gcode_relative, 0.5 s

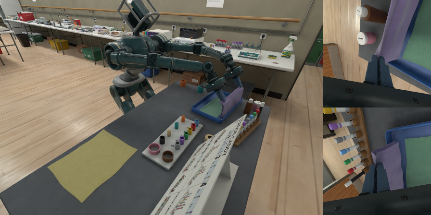R 724 29 867, 64 1 -77, -77 0 -64, 2. L 727 284 869, 64 1 -77, -77 0 -64, 2. Base. Camera 1000 -808 1333, -56 62 -55, 74 67 1

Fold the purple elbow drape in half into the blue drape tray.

T1 G91 G1 X-12.7 Y0.8 Z-24.3 A0.0 B0.0 C0.0 S3.8
T2 G91 G1 X-12.2 Y-0.1 Z-24.1 A0.0 B0.0 C0.0 S2.6
